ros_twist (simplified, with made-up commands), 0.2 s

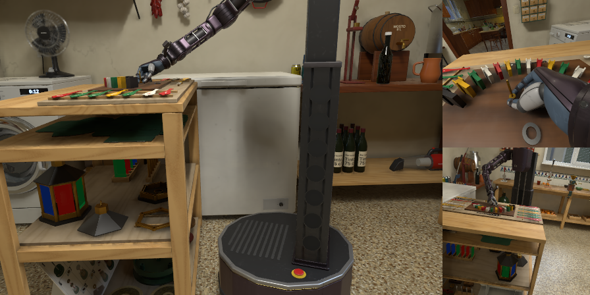R 561 29 867, -3 74 -68, 100 4 0, 3, tips 14 29 104, 13 51 106, 5 37 54, -8 35 49, -18 34 44. Base. Camera -140 1135 944, 31 -91 -27, -95 -32 -2

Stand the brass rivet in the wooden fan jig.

twist: {linear: {x: -0.001, y: -0.004, z: -0.003}, angular: {x: 0.00, y: 0.00, z: 0.00}}
gripper: {position: 0.000}
thumb: {thumb_x: -0.008, thumb_y: 0.002, thumb_z: -0.004}
index: {index_x: 0.000, index_y: 0.000, index_z: 0.000}
middle: {middle_x: 0.000, middle_y: -0.003, middle_z: 0.006}
ring: {ring_x: 0.000, ring_y: 0.000, ring_z: 0.000}
little: {little_x: -0.002, little_y: 0.000, little_z: 0.005}
cmd_vel: {linear: {x: 0.000, y: 0.000}, angular: {z: 0.00}}
